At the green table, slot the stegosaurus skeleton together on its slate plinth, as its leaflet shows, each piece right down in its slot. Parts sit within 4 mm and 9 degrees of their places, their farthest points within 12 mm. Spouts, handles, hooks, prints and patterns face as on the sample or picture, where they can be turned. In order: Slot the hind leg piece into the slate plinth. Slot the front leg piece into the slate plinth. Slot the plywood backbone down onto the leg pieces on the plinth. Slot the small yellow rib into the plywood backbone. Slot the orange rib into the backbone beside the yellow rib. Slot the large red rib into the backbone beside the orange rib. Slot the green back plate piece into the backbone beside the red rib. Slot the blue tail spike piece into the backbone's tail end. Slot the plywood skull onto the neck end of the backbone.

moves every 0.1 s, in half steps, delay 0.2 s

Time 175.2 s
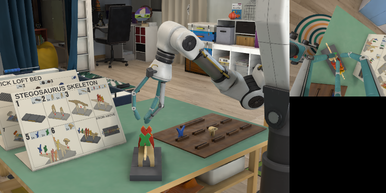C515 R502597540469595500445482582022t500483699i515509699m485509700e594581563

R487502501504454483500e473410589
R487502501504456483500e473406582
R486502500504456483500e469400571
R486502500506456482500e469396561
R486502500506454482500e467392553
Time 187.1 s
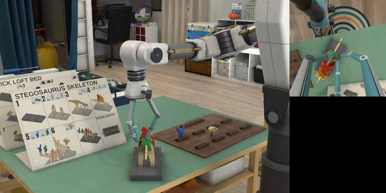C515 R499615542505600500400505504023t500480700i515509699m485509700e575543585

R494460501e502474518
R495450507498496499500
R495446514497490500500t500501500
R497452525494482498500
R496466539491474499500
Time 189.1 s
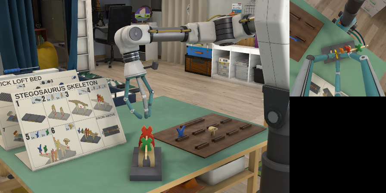C515 R504605574524596483435503424022t500483700i515509699m485509700e576531593

R514520549492456487500
R515522548495454487500
R515522548495454487500
R518522547495454487500
R519522546496454485500
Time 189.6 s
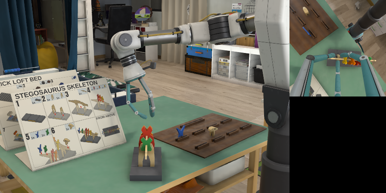C515 R508608584536592486459502409022t500483700i515509699m485509700e571530588

R520522544496454485500
R523522543499454484500
R523522543499454484500
R526524543500456486500e506502512
R527526541500456486500
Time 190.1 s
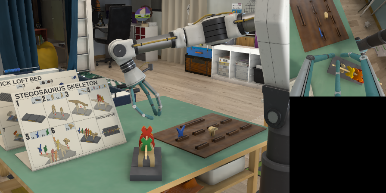C515 R514612594548588497492502400022t500483700i515509699m485509700e566530582

R530526541502456484500
R531526539503454485500
R534526539503454485500
R535526537503454485500e537502544
R538528537505456486500e535488547
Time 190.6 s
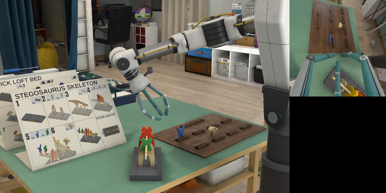C515 R522616605556581517527501404022t500483700i515509699m485509700e568532584

R540530536506456485500e535478547
R545534537508456486500
R546538535507458487500
R544544534505464489500
R536550528506472492500
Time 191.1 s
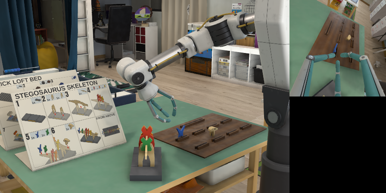C515 R531621614555574539557501418022t500483700i515509699m485509700e574531591

R525554523503484495500
R514546515
R506528509
hold
hold
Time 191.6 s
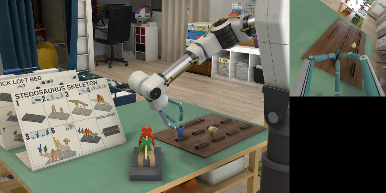C515 R537629619551571549569500428022t500483700i515509699m485509700e578534594

hold
R499518504t500499500i501501501m499501500
R504532508500502500500
R509548511i501500500
R512552514
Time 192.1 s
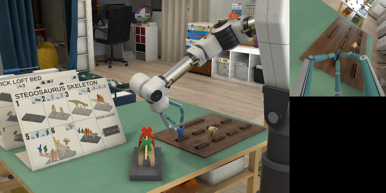C515 R538631620551571549569500428023t500482700i516509700m485509700e578535594

R511550513
R507542510
R504528508
hold
R498508503
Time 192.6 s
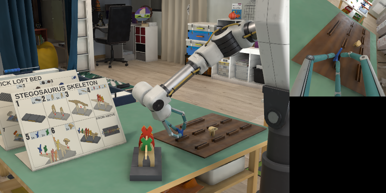C515 R541640622551571548568500427024t500482700i516509699m484509700e579541591

hold
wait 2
Rt500506500i496498500m504497500
hold
Rt500506500i496498500m504497500
Rt500506500i496498500m505497500
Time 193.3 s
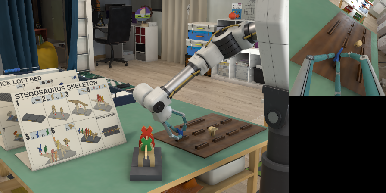C515 R541642622551571548568500427018t500485700i514508699m486508700e580542591

Rt500506500i496498500m505497500
Rt500501499i496498500m501500500
Ri495497500
Rt500504499i498499499m503498499
Rt500518494i484490492m520488491
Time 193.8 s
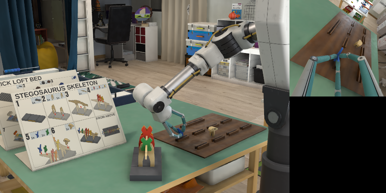C515 R541641622551571548568500427010t500490700i510506700m490506700e580542591

Rt500531486i468481481m536478480
Rt500539479i458473471m544472470
Ri461473474m538472474
Rt500537481i462472474
Rt500536482m537471474
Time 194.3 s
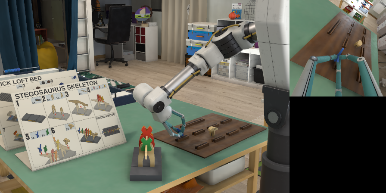C515 R541642622551571548568500427001t500493699i505506698m497506698e580542591

Ri463471474m537470474
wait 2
R497484500i463471474m536470474
R497464498501502498500
R497450493500510500500
R496452485498520499500i464470474m535469474e502466518
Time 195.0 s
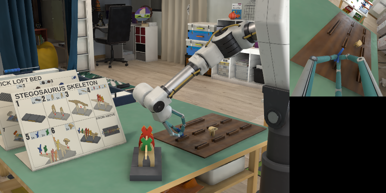C515 R541640622551571548568500427001t500493698i504506698m497506698e580542591

R495458477498530499500
R493466468500538497500
R494474461498544499500
R495478462500548500500
R497482463500548500500t500537481i465470475m534469475
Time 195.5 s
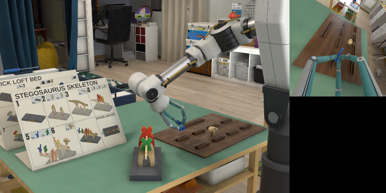C515 R541630616560571536552500414001t500493698i504505698m497505698e577537592

R496484465500548497500e485490487
R494486464500548497500e482482487
R491486464498548499500m533468475e484482491
R491488464500548500500e496488499
R493488465500548500500i466470476m532468476e502494504
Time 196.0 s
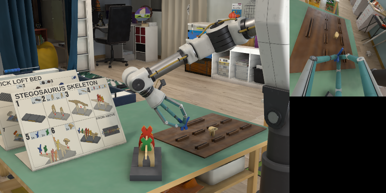C515 R542626607569571513519500402000t500493698i505505698m497505698e572536587

R494488467500548500500
R494488467500548500500
R494490467498548499500
R493490465498548499500
R492490467498548499500i467470476m531468476
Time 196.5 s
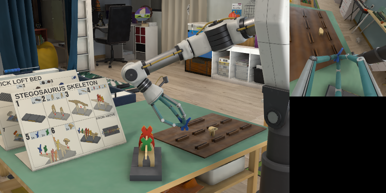C515 R541622598569571489484500401000t500493699i504505698m497505698e571535586

R492490467500548500500
R492490467499548502500
R492490467499548502500i468470477m530468477
R492490467499548502500
R491490464498548499500
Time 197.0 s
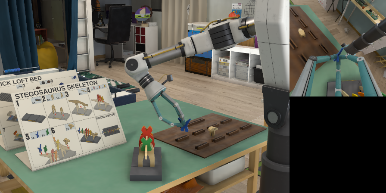C515 R540620589562571468455499411000t500492699i504505698m497505698e575535590

R493492465498550499500
R491492464498550499500i469469477m529467477
R492492467500550500500
R490490466500548500500
R490490466499548502500
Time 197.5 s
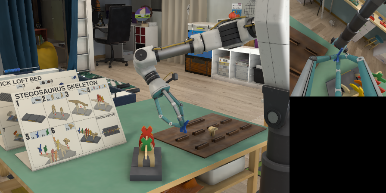C515 R538617581547571448427499432000t500492699i504504698m497504698e585535599

R491490464497548500500t500539480i470470478m528468478e584498548
R490490466499548502500
R490490463498548499500
R488492465500548500500i471469478m527467478
R490492463498548499500
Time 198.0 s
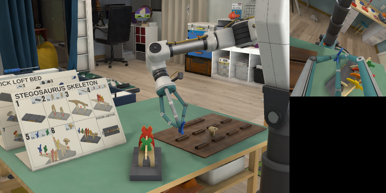C515 R535615572526572435408498461000t500492699i504504698m497504698e599536608

R488492465499548502500
R487492463499550502500e588498528
R487492463499550502500i472469479m526467479
R485492462500548500500
R485492462500548500500
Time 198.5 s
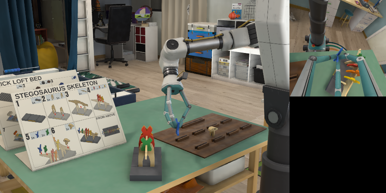C515 R531612564502572431400498495000t500491699i505503698m497503698e615536614

R484492461500548500500
R484492461499548502500i473469479m525467479
R484492461499548502500
R482494463499548502500e560492509
R481494462500548500500
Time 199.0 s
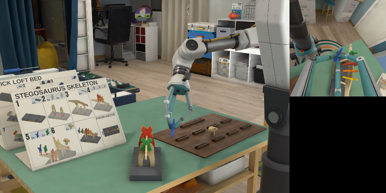C515 R527610556476572435406498533000t500491699i505503698m497503698e630536617

R481494462500548500500m524468480
R480492459500548500500
R480494459497548500500
R479492458497548500500
R476494458499550502500
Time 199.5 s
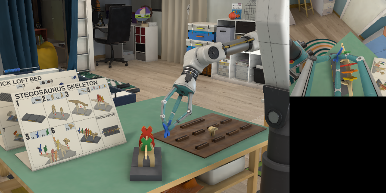C515 R522608548455572447422497563000t500491699i505503698m497503698e636537617

R473494459500550500500
R472494460502550501500
R471494462502550501500
R471496462500550503500e501592440
R469496461500550503500
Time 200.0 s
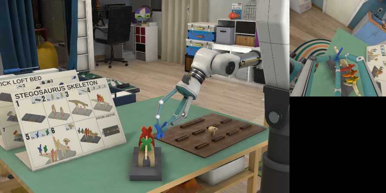C515 R517606541441572464445498584000t500491699i505503698m497503698e638551611

R469498461499548502500
R467500460500548500500
R468504462500548500500
R467508464502546501500
R470516469502540501500e469556426
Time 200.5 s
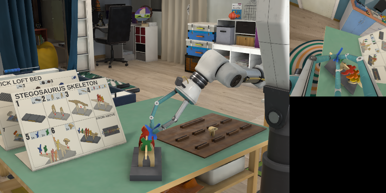C515 R510605534432572486477498597000t500491699i505503698m497503698e632570597

R476526475502532501500
R484538484500520500500
R490546493500510500500
R497538498t500541479i474468479
hold
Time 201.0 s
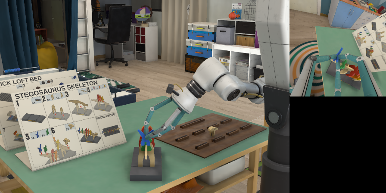C515 R506609530431572503501497600000t500491699i505503698m497503698e623582581

hold
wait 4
R498508503498504499500
R498514506496506499500
R498520506e522502504
R498520506497504500500e523500506
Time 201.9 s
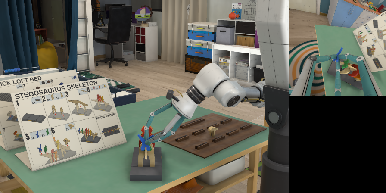C515 R506613530431572504502497600000t500491699i505503698m497503698e625584579

R498520503
R496518502
R497514500
R497510500
hold
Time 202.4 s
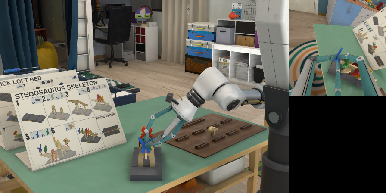C515 R506616531431572504505499600000t500491699i505503698m497503698e626584578

hold
Rm523468481
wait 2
R497506498503500500500
R495508494506500499500
R495510489508502499500
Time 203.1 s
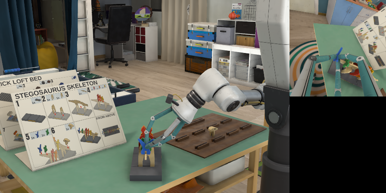C515 R506617531430572505505499600000t500490699i505502697m497503698e626585578

R495510487511502498500
R495510487511502498500
R494510488
R494508491506500499500
hold
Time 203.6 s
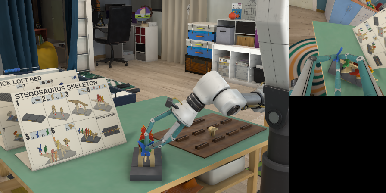C515 R506618529431572510506492600000t500490699i505502698m497503698e624586575

hold
hold
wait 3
R497508500
R496512502503502500500
R496516502
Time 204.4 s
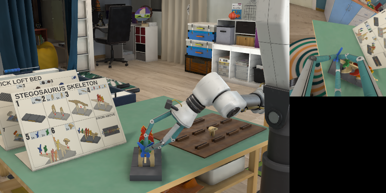C515 R505618528431572511506491599000t500491699i505503698m497503698e623586574

R496518502t501542478m522468482
R495522504
R495522507e514498508
R497520508e513498509
Rt501543478i472471480m520469483
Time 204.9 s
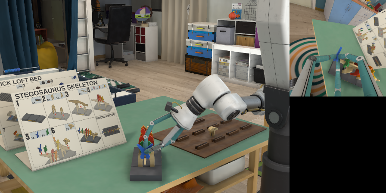C515 R505620528431571512507490599000t500490699i506501697m498502698e623587573

hold
hold
hold
hold
hold
R495508507t500523491i484486492m512488493
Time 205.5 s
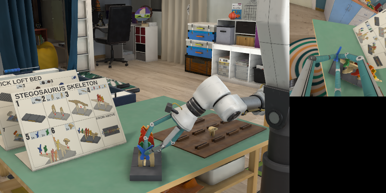C515 R505620528431571512507490599000t500489699i506500698m498502698e623587573

R497504505t500501500i500500501m500500501
Rt500499500i501500500m499500500
R497502505t500499500i501500500m499500500
R494494505499500494500t500499499i501500499m498500499
R493480503499502487500t500498499i501501499m497501499
R490462503499502477500t500495500i505504500m489505500e452484505
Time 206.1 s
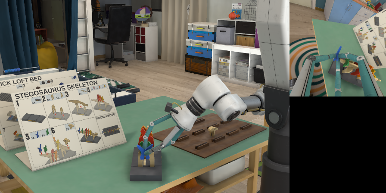C515 R505620528431572512507490599005t500486700i509502699m497503698e623587573

R490448500499502470500t500495500i505505501m490505501e430478502
R490442500498502464500t500497501i504505502m493504502e417470499
R491442499499498460500t500502500i502503501m497501501
R494452498501488461500
R497468498503478465500t500502500i501501500
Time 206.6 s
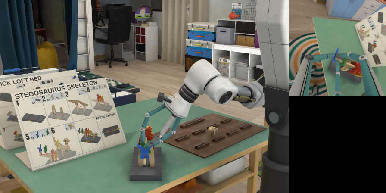C515 R505612528445583512506490599022t500480700i514508699m486508699e607582572

R498484499504468471500
R498494499504464473500
R498498499503462475500
R496500499502462477500e473464527
R497502498504462478500e470454538
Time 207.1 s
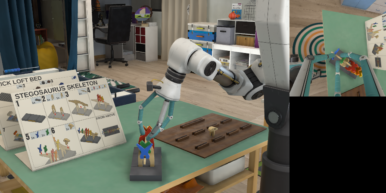C515 R506606528463592507488488599022t500483700i515509699m485508699e597577573

R496500499504462478500e466438547
R497504498504462478500e464430550
R497506498502466480500e466430547
R497520498503470482500
R498532499500478486500
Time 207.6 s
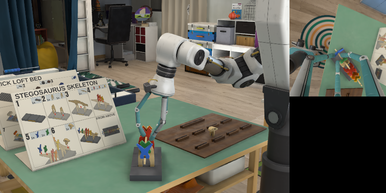C515 R507606527477597502460489591022t500483700i515509699m485508699e589566580

R497544498500486490500
R497546498
R497536500
hold
hold
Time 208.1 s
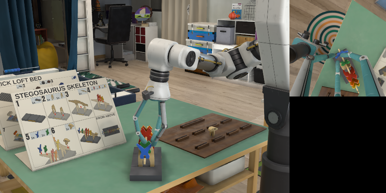C515 R508612526486599500446493584022t500483700i515509699m485508699e585561582

hold
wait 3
R494510501
R493516503
R495520504
R496520502
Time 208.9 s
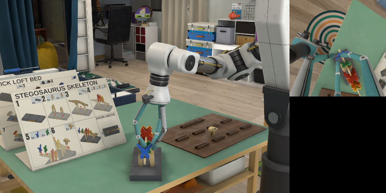C515 R507615526486599500446493584022t500483700i515509699m485508699e586562582

hold
hold
hold
hold
Ri501501502
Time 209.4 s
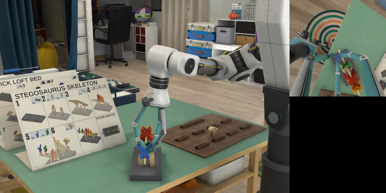C515 R507617527486599500446492584021t500483700i514508698m485508699e586562582

R499510502
Re509496511
hold
Ri502502502
hold
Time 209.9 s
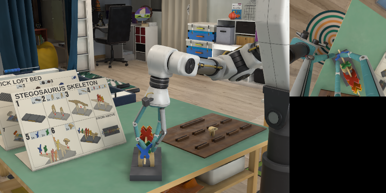C515 R507616527486599500446492584021t500483700i514508699m485508699e587562582

hold
R499514504
R501514508
hold
hold
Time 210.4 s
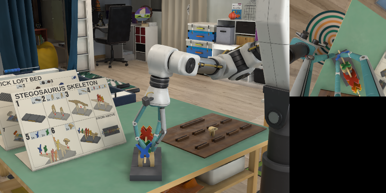C515 R507616527485599500446492584022t500483700i515508699m485508699e586561582

hold
Ri502503503
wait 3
R498518503
R499522504
R499524504i502504502
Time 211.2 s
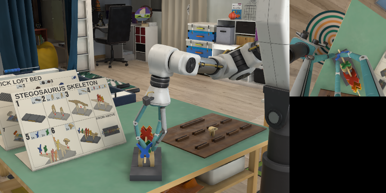C515 R507616527485599500446492584021t500483700i515508699m485508699e587561583

R499526504
hold
hold
hold
Ri503502503
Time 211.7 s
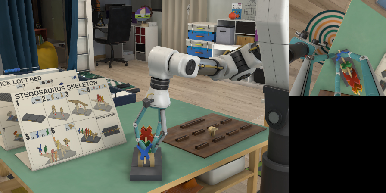C515 R507618528485599500446492584022t500483700i514510699m485508699e587562583

hold
hold
Ri504501503
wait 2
R500518503
R500522503
R500524503i504501502
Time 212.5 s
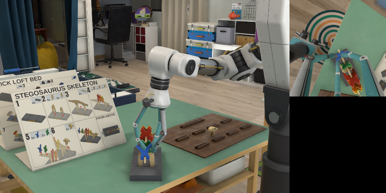C515 R507618528485599500446492584022t500483700i515509700m485508699e587562583

R499526504
hold
hold
R499518502
Ri503502503
